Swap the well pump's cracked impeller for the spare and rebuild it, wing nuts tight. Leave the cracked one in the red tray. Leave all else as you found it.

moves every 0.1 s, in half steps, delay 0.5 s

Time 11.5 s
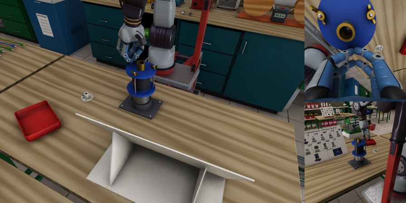C541 R479594427487598518418500442000t516491645i518504645m482506646r482494646e514498499

R464506516
R457506493t500501500m500485493
R459502473r500515493
R470506462t499505499i500484492m500484493r500516493
R487508458
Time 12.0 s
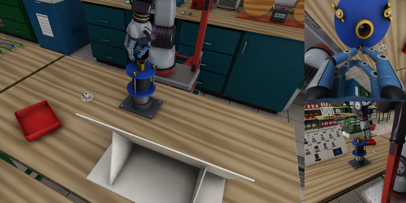C541 R485593433487598515418497443008t519499641i518523651m482505646r482494646e518497508

R513508468m500484492r500516492
R532506483
R547500505
R549500521i500483491
R541500535
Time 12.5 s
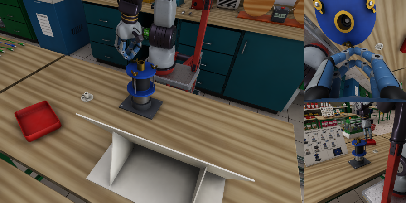C541 R477593429488598517418500443000t518494644i518503646m482505646r482494646e515497502

R524502541
R500500538t500503498i500487493m500488494r500512494
R481500529t500498500i500495497m500496498r500504498
R464500510m500497498r500503498
R451500491t500499500i500496498
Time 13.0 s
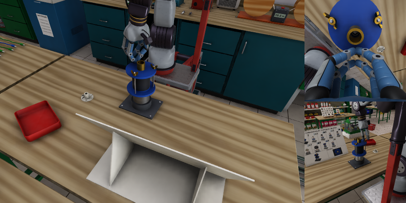C541 R484594428488598517418499443000t518496644i518506647m482505646r482494646e515497502

R451502471
R460502461t500501500i500499499
R483502460
R503498467i500498499
R508486480t501501499i500501500m500499499r500501499
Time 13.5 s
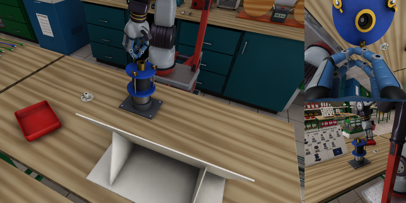C541 R484594435488598517418500443000t518492645i518504646m482506646r482493646e518497509

R502476491499506499500t501498500i500507501m500505500r500495500
R507476501493534496500t501495501i500510501m500509501r500492501
R514486505487562493500t500496501i500509501
R520494508481578494500m500505501
R523500508480582495500m500501500
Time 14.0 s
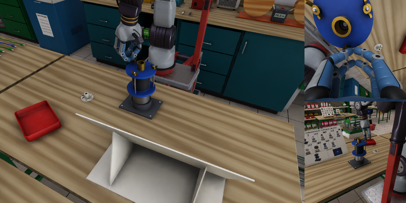C541 R477593427488598517418500443000t518490646i518503645m482506646r482493646e514498499

R524500509480582498500
R523500508482576499500t500501500
R514498505487550502500r500501500
Ri500499500m500499500
hold
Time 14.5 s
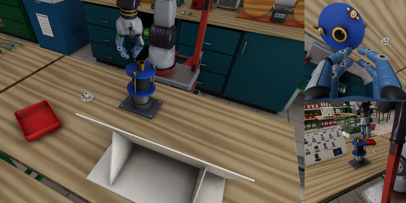C541 R481589428498599510401500483012t518486646i518514647m482515647r482486647e516497503

R500500500
R500502500
R500512500500496500500
R500522500500492500500
R501528501
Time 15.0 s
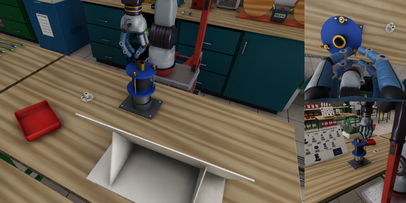C541 R484590428500600500404500527012t518486646i518514647m482514647r482486647e519498511

R501526501t500501500i500498500m500498500r500502500
R500518500t500504500i500495500m500495500r500505500
Ri500495500m500495500r500505500
R500502500t500504500i500495500m500495500r500506500
Rt500504501i500494500m500495500r500506500
Rt500504501i500499500m500495500
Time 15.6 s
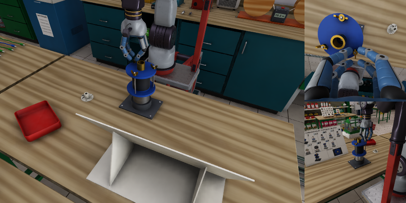C541 R485594429500600500403500523011t518487646i518513647m482513647r482486647e519498510

Rt500501500i500497499m500498499r500502499
Rt500509495i500484492m500486493r500515492
Rt500517489i500471483m500474484r500527483
Rt500523485i500465476m500467477r500533477
Rt500522486i500466477m500468478
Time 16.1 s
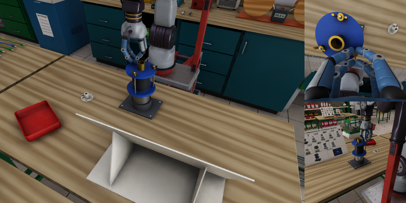C541 R484596428500600500403500523001t518492647i518508648m482507647r482493647e518498509

R500496500t500522487i500466477m500468478r500532478
hold
R500494500
R500492500
R500488500
R500480500
R500470500
R500460500
R500468500t500518489i500470480m500469479r500532479
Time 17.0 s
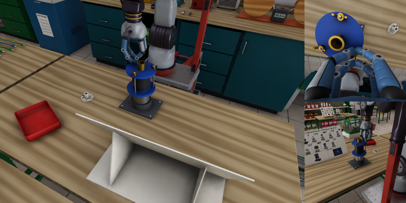C541 R485596428500600500403500523000t518494646i518507646m482505646r482496646e518498509

R500482500t500519488i500469479m500468478r500532478
Rm500468479
hold
hold
R493500502507476498500t500517491i500472483m500472483r500528483
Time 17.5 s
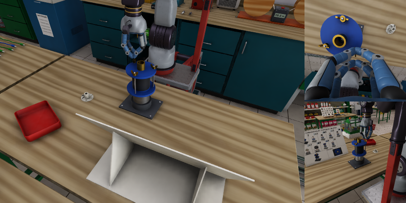C541 R484590428500600500403500523000t518497644i518504645m482505646r482496646e519498511

R483500504513452498500t500512493i500478487m500478487r500522487
R479502502514442499500t500505497i500488494m500488494r500513494
R480500504514442502500t500498500i500498499m500498499r500502499
R483500504514442502500i500499499
R483500504516442504500m500498498r500502498
R483500504514442505500
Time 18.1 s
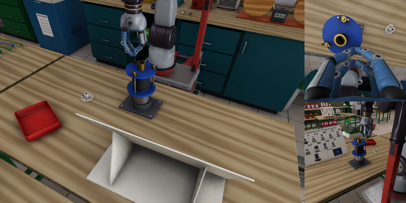C541 R484588429500600501402500518000t518495645i518505646m482505646r482495646e519498511

R486500503513446507500
R492500503507464504500m500497499
hold
Rt500498501i500500501m500502501r500498501
Rt500500501m500500501r500499501
